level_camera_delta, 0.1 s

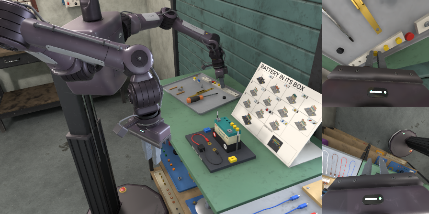R -66 520 578, 0 100 0, -75 -1 66, 21. L 307 784 1468, 20 98 -4, 19 0 98, 12. Base. Camera 814, -4 52 85, 100 8 0

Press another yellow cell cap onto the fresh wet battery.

R500500500500500500500 L500494500500500500488 B500500500
